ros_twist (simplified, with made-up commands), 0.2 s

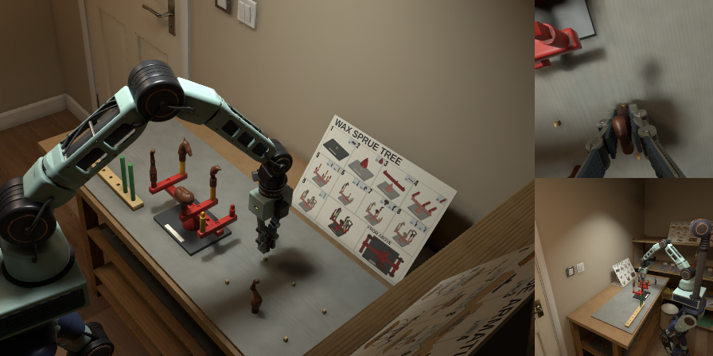R 566 -88 77, 1 -1 -100, 99 16 1, 18. Base. Camera -68 -945 1164, 45 63 -63, 85 -53 8

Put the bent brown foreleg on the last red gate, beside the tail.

twist: {linear: {x: -0.013, y: 0.024, z: 0.175}, angular: {x: 0.00, y: 0.00, z: 0.00}}
gripper: {position: 0.000}
cmd_vel: {linear: {x: 0.000, y: 0.000}, angular: {z: 0.00}}
